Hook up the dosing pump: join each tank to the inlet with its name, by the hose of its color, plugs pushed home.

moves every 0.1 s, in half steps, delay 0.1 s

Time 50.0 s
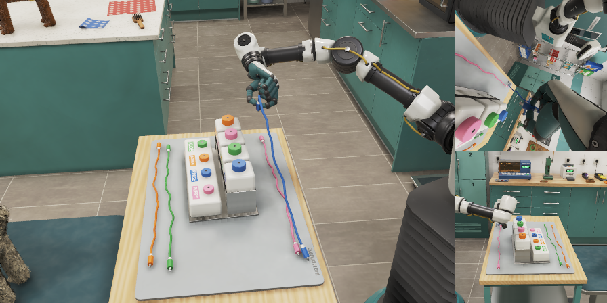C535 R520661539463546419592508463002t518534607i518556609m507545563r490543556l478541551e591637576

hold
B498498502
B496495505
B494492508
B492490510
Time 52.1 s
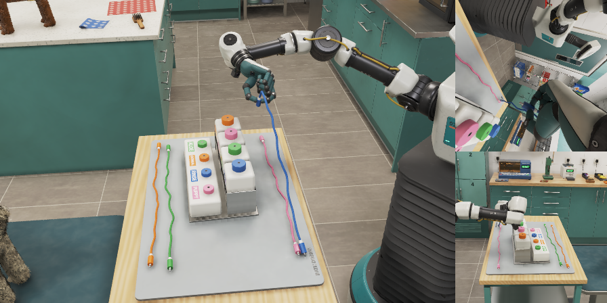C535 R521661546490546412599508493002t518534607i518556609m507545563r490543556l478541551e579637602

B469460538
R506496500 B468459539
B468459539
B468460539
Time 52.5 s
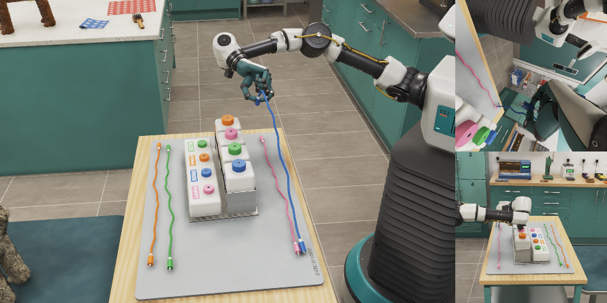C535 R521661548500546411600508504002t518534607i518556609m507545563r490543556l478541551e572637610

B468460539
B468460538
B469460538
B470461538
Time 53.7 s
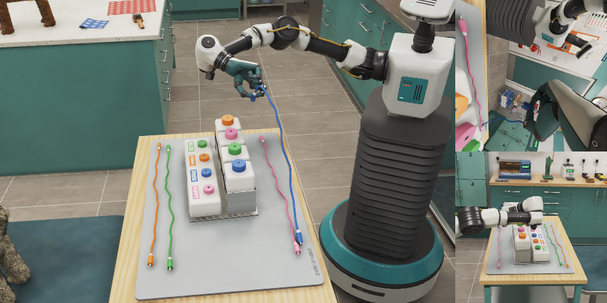C535 R519661554528546416593508536002t518534607i518556609m507545563r490543556l478541551e547637630

B478473527
B479474525
B481476523
B483479520
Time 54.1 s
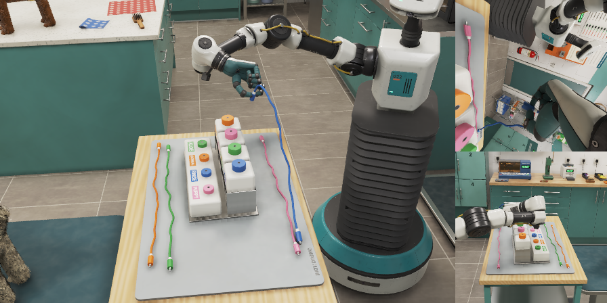C535 R518661556535546418590508543002t518534607i518556609m507545563r490543556l478541551e540637633

B485481518
B487483516
B488486514
B490489512
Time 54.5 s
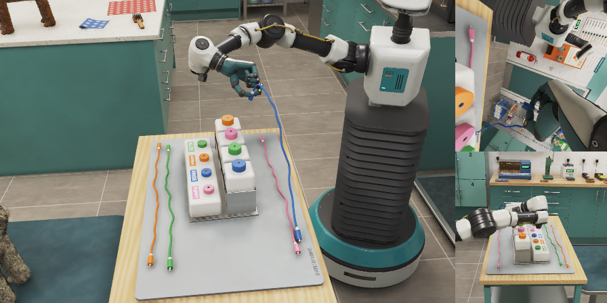C535 R518661557539546420587508548002t518534607i518556609m507545563r490543556l478541551e535637635

B492491509
B495493506
B497496504
B498498502
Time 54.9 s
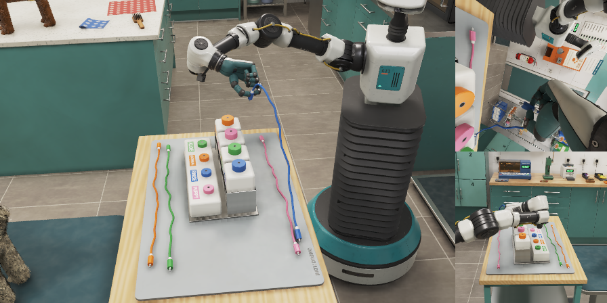C535 R517661557541546421586508550002t518534607i518556609m507545563r490543556l478541551e533637636

B499498502
B498496503
B497493506
B495490508
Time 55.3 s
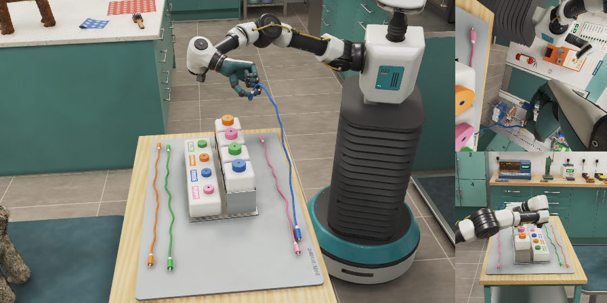C535 R518661557542546422586508551002t518534607i518556609m507545563r490543556l478541551e532637637

B494487510
B492485513
B491482515
B490479517
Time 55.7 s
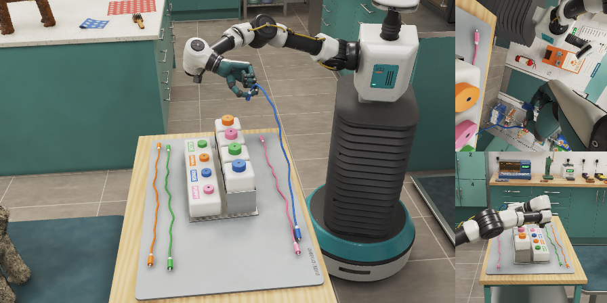C535 R516661557545546423584508554002t518534607i518556609m507545563r490543556l478541551e528638637

B489476519
B488474521
B486472523
B485470525
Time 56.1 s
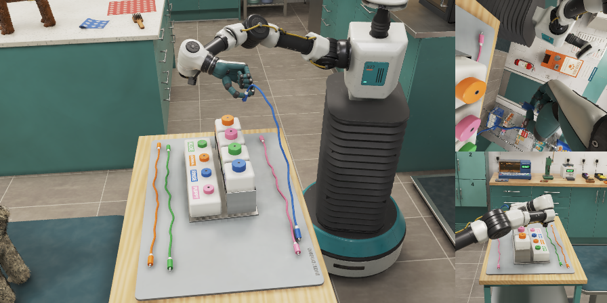C535 R513661556549546426581508558002t518534607i518556609m507545563r490543556l478541551e521638636

B485468527
B484465529
B483463530
B482461532
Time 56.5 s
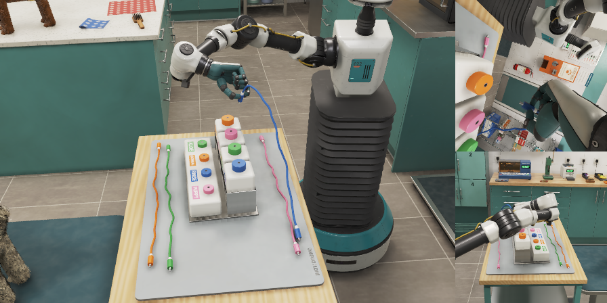C535 R509661554555546430576508565002t518534607i518556609m507545563r490543556l478541551e511637635

B481460533
B480458534
B480457534
B480456536
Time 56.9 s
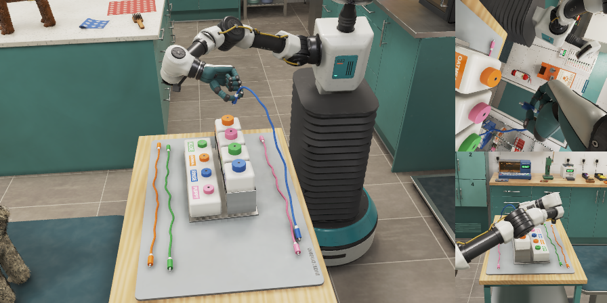C535 R505661552562546436569508572002t518534607i518556609m507545563r490543556l478541551e499638633

B480456537
B479455537
B479454537
B479454538
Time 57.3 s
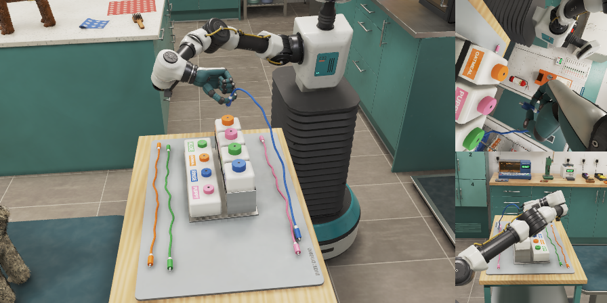C535 R501661549568546443560508579002t518534607i518556609m507545563r490543556l478541551e486637629

B479453538
B479453538
B479454538
B479455537
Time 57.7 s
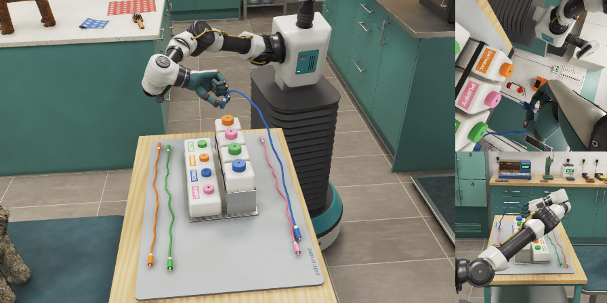C535 R496661546575546451551508586002t518534607i518556609m507545563r490543556l478541551e472637623

B479455537
B479456536
B480457535
B481458534
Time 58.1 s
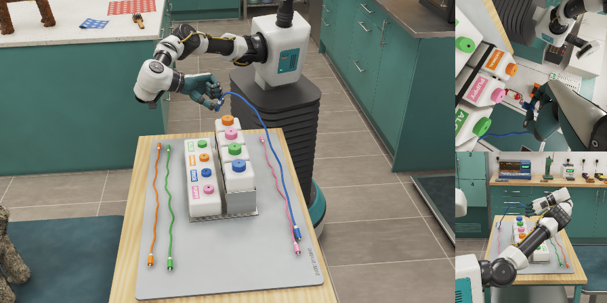C535 R493661542579546460541508591002t518534607i518556609m507545563r490543556l478541551e460637616

B481459534
B482461532
B482462531
B483465529
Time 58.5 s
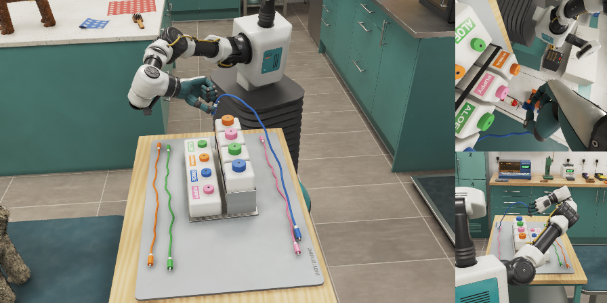C535 R490661538583546468532508594002t518534607i518556609m507545563r490543556l478541551e450637608

B484466528
Rt502524485i507472475 B486468526
B486471524
B487473522
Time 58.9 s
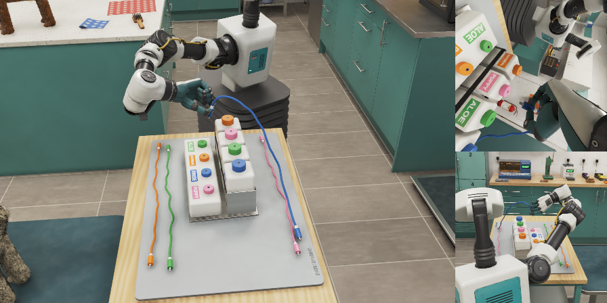C535 R488661535585546475524508597001t518534606i519556609m507545563r490543556l478541551e442637601

B488475520
B489477518
B490480517
B492483515
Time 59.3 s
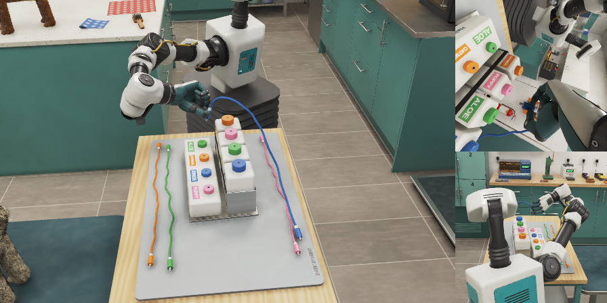C535 R486661532587546480518508598001t517534606i519556609m507545563r490543556l478541551e436637596

B494486512
B495489509
B496492507
B497495504
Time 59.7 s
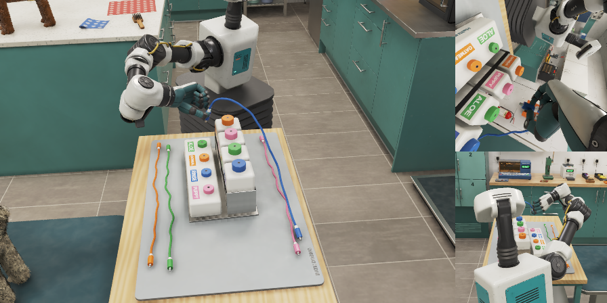C535 R486661531587546483515508599001t517534606i519556609m507545563r490543556l478541551e433637592

hold
hold
hold
hold
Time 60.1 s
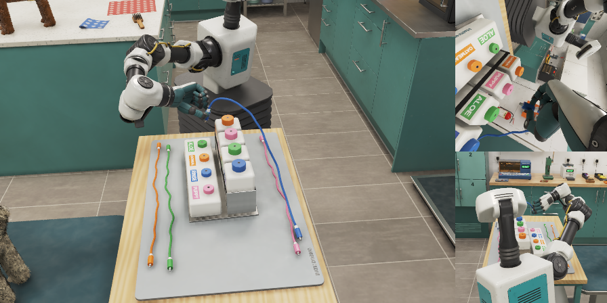C535 R486661531587546483515508599001t517534606i519556609m507545563r490543556l478541551e433637592

hold
R490512498500506492500
R482530492499512484500
R474550486500518476500
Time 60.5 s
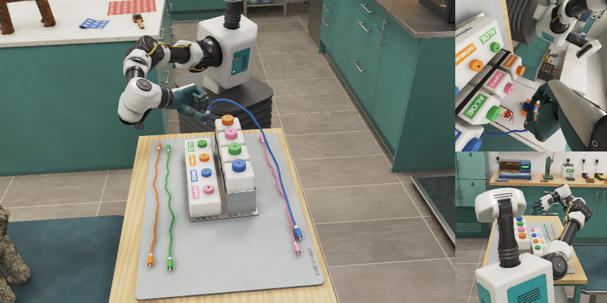C535 R485663530588543481517507598001t517534606i519556609m507545563r490543556l478541551e432638592

R470560482499522472500
R471570480499524472500
R477574478497524473500
R494580476497522476500
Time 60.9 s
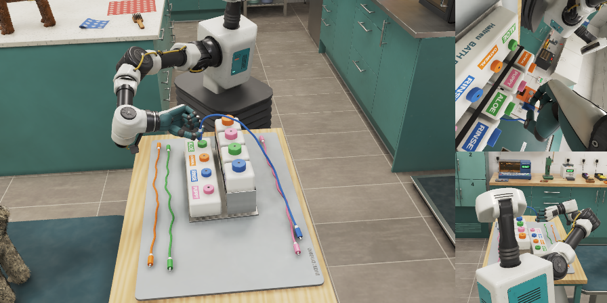C535 R479676524591525467533503594001t517534606i519556609m507545563r490543556l478541551e422648594

R511582474497520481500
R524566478498512489500
R528544486
R520518495
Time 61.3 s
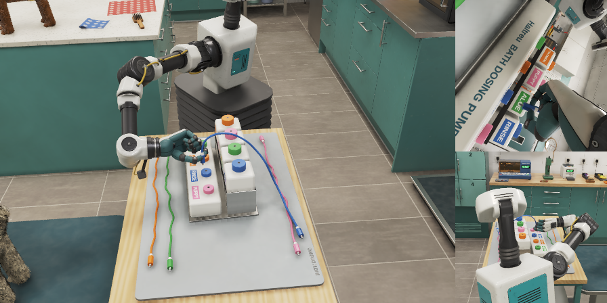C535 R481691518589513457544499590001t516534606i519556609m507545563r490543556l478541551e422655592

R508502503
hold
hold
hold
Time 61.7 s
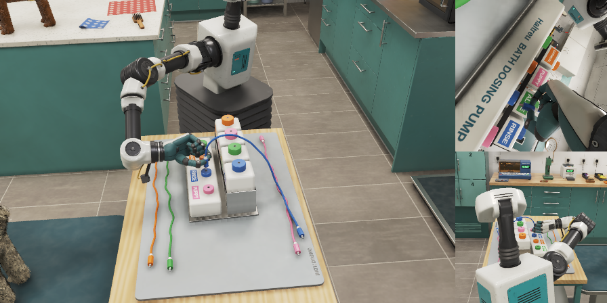C535 R483693517589513457544500590001t516534606i519556609m507545563r490543556l478541551e425655590

R501496504t505524485
hold
hold
hold
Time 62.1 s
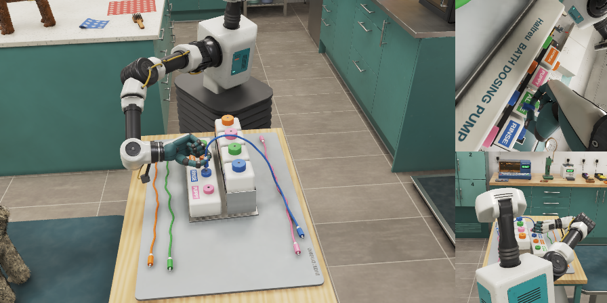C535 R483693517589514457544500590001t516534606i519556609m507545563r490543556l478541551e425655590

hold
hold
R500492506
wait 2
R501496504
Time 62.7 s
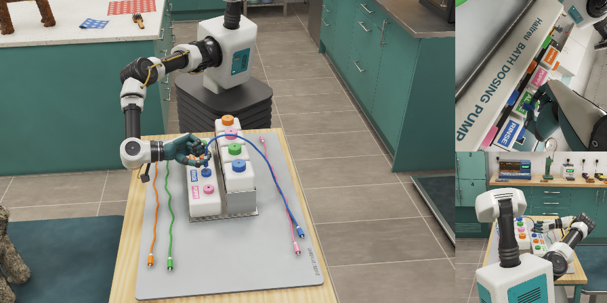C535 R483693518589514457544500590001t516534606i519556609m507545563r490543556l478541551e425655590

hold
R501496504501500501500
R500498506508500500500
R498502507516500499500
R498504507520500501500
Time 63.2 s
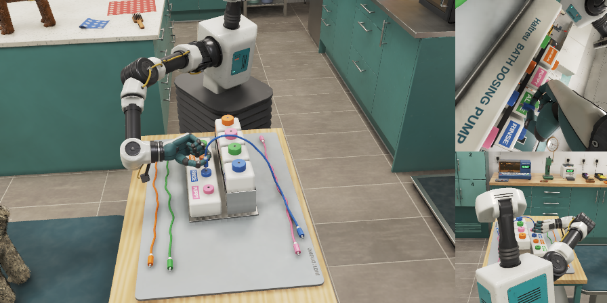C535 R483693518589515457544496590001t516534606i519556609m507545563r490543556l478541551e425655590

R500506506520500501500
R501506507
R500508506t506524485
R500506506500500500500
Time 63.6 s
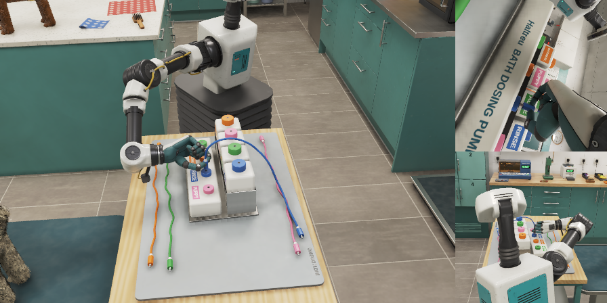C535 R482696518589520459544487589001t516534606i519556609m507545563r490543556l478541551e427656588

R501508504
hold
hold
hold
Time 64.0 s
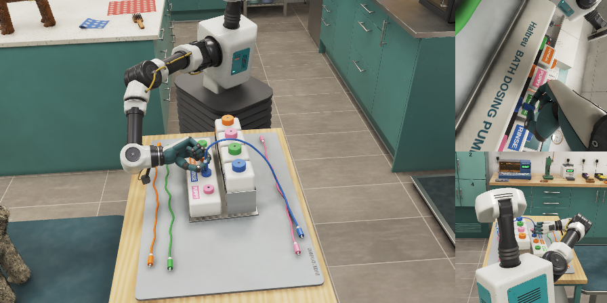C535 R482696518589520459544487589001t516534606i519556609m507545563r490543556l478541551e428657588

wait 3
R501506504
R501508504
R501512504
R501512504
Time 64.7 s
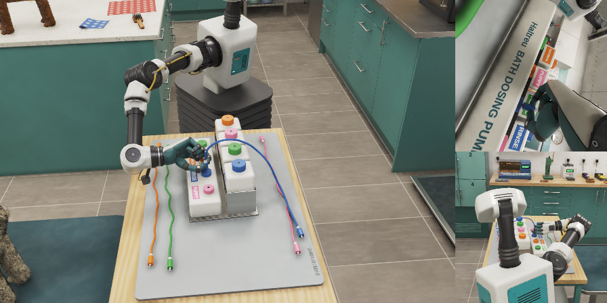C535 R482697518589520459544487589001t516534606i519556609m507545563r490543556l478541551e429657588

R500514503
R500516503
R500518503
R500520503t506524483i507472478
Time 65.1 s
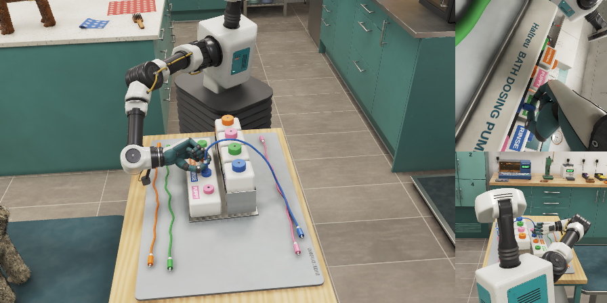C535 R482697518589520459543487589001t515534606i519556608m507545563r490543556l478541551e429657587

hold
R501514501
hold
hold
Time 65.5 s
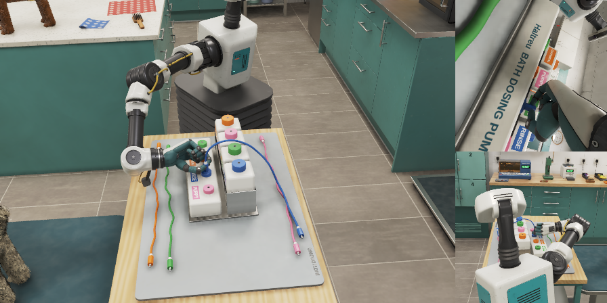C535 R482699518589520459543487589001t515535606i518557609m507545563r490543556l478541551e430658587

R500508503
R500504503t505519488i505477485
R500500503t502507497i502491496
R500498503t500499500i500501500
R501498504t500496501i500502499
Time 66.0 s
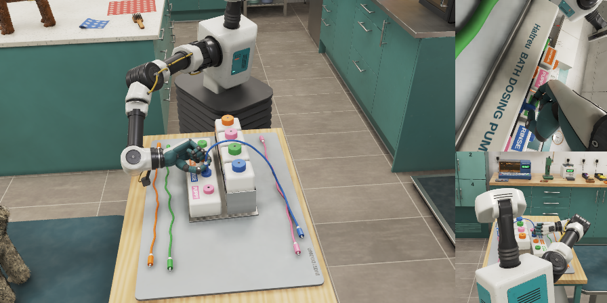C535 R482698518589521460543487589001t515535606i518557610m507545563r490543556l478541551e430658587

Rt500494501i499503499
R498496507t501492501i499507498m500499505r500498504l500500503
R494492508t502494499i499508498m500498507r500499504l500499503
R481490515t502499499i500505499m500499507r500497504l501498506
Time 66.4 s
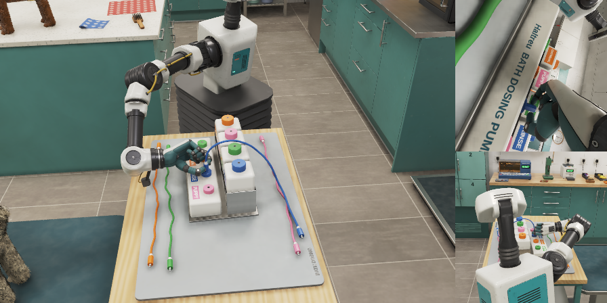C535 R482699518589521459544487589010t515528607i518563609m507544564r490542557l478541552e429658587

R466486522i500501500m500500506r500499505
R450484529l500500503
R445482531m500500503r500501503l500500502
R450486529r500500502l500500502
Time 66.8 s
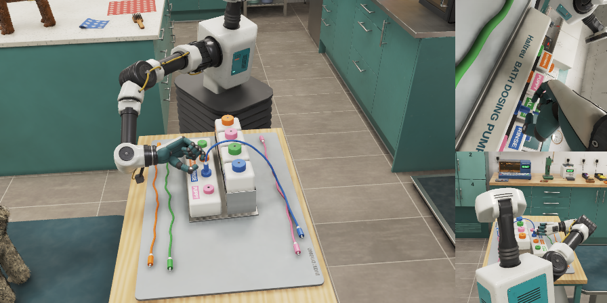C535 R476697521589520459544487589013t517527606i517567608m507543573r490540563l478539558e422658591

R464488522r500500502
R481492515
Rr500500501
hold
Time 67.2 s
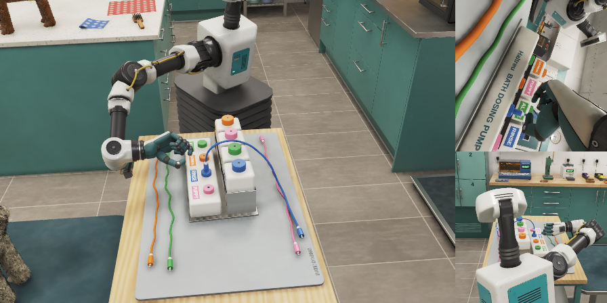C535 R467695524589520459544487589013t517527606i517567608m507543574r490540565l478539559e415661596

hold
hold
R501486504493496504500
R501476501483494508500
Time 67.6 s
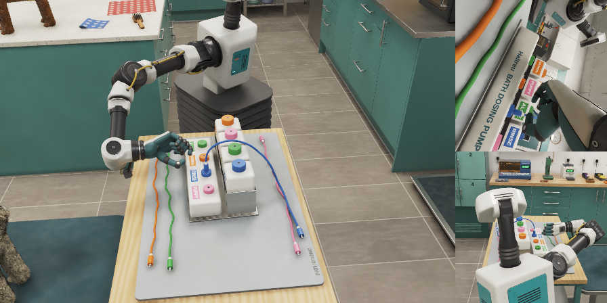C535 R468695524589521460543487589013t517527606i517567608m507543574r490540566l478539559e415661596

R503468500475490512500
R503464500470488514500
R503462497468486515500
R503462497467486514500
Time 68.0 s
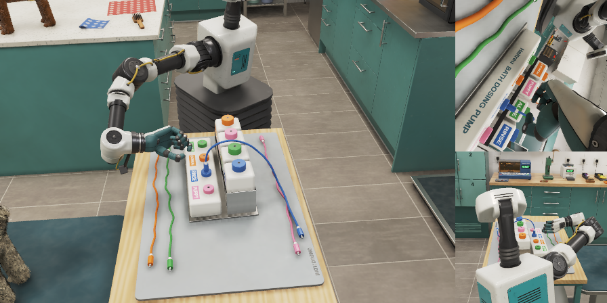C535 R468689523590521462537508593013t517527606i517567608m507543574r490540566l478539559e416658595

R503462497468486513500
R501460499467486514500
R503460497467486514500
R503460497467486514500
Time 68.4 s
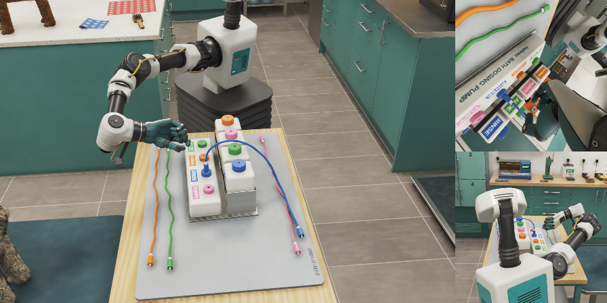C535 R468682522592521467525533591013t517527606i517567608m507543574r490540566l478539559e419653594

R503462497468484513500
R501460499468484513500
R500462497468486513500
R502460496465486513500
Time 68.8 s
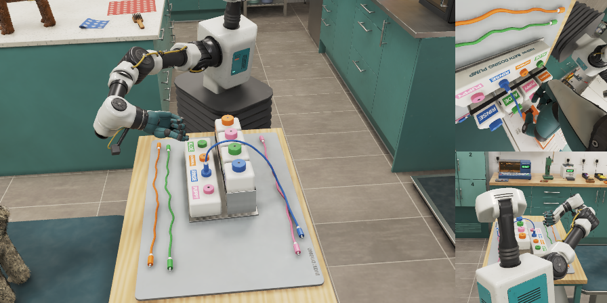C535 R468675520593522472512555583013t517527606i517567608m507543574r490540566l478539559e423648593

R503460497465484513500
R503460497468484513500
R503462497468486513500
R502462496467486511500
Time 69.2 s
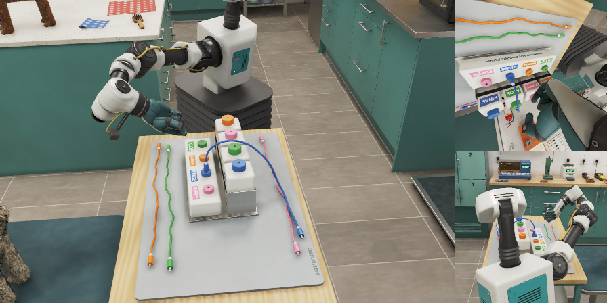C535 R469668519594524477498573568013t517527606i517567608m507543574r490540566l478539559e426643593

R500460497467484511500
R500462497467482511500
R503462497467482511500
R503462497468484510500
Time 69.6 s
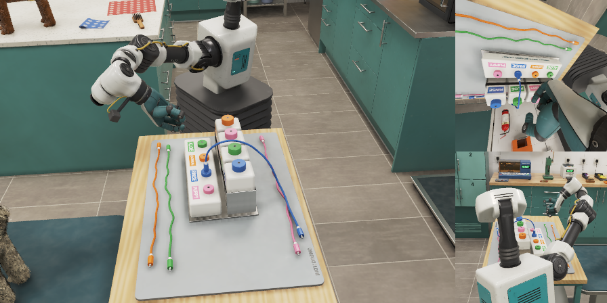C535 R469660517595526482485587547013t517527606i517567608m507543574r490540566l478539559e428638594

R500464497470484511500
R500466497471484510500
R501472499477488507500
R501478501483492505500
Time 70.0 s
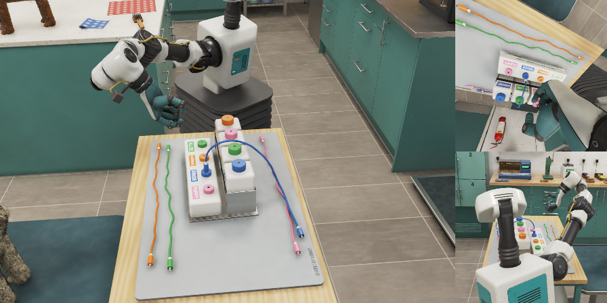C535 R469654516595530487474593526013t517527606i517567608m507543574r490540566l478539559e430634595

R501488504490496504500
R501494504
hold
hold
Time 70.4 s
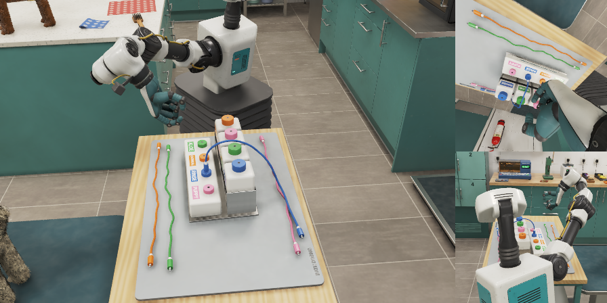C535 R469652515594531488471594519013t517527606i517567608m507543574r490540566l478539559e430633596

hold
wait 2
R501498507
hold
hold
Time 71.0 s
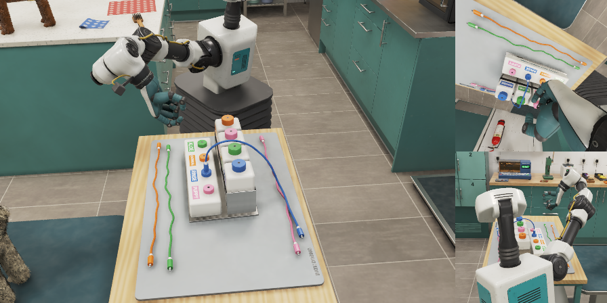C535 R469652516594531488471594519013t517527606i517567608m507543574r490540566l478539559e430633596

R501498504
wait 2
B501503498
B502510494
B505520488
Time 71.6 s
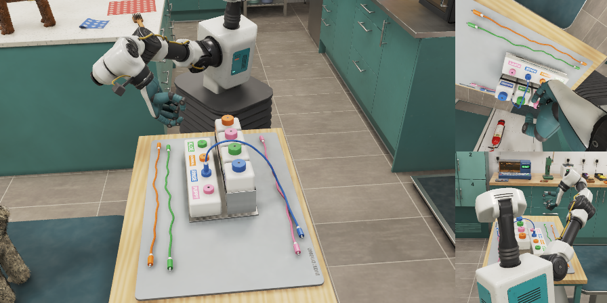C535 R469653516594531488472594519013t517527606i517567608m507543574r490540566l478539559e430633596

B508531481
B511542474
B513550470
B515557466
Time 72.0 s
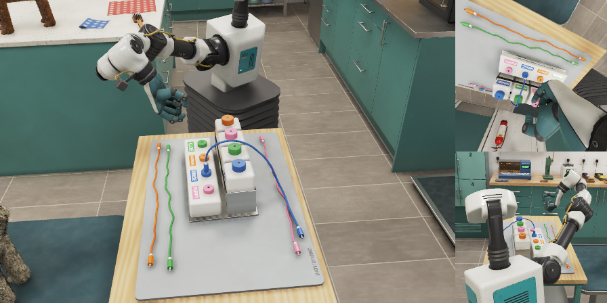C535 R471652522593531483473594521013t517527606i517567608m507543574r490540566l478539559e436632605

B517560463
B518563461
B518564460
B517562461
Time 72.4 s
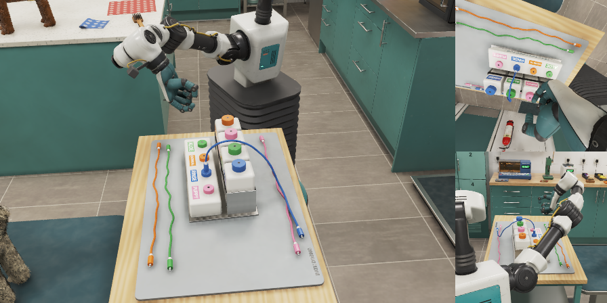C535 R477652535591531473475594524013t517527606i517567608m507543574r490540566l478539559e451632621

B516560463
B515556466
B514549469
B511540475
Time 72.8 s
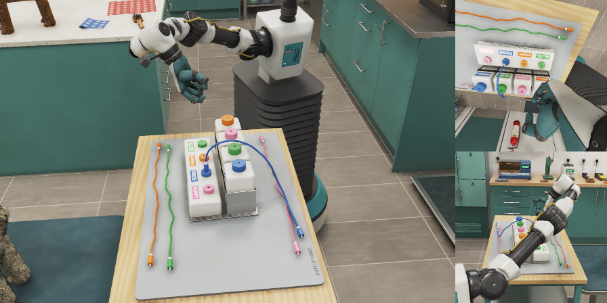C535 R484652548587531462478594526013t517527606i517567608m507543574r490540566l478539559e468633635

B508532480
B505521487
B502510494
B502504497
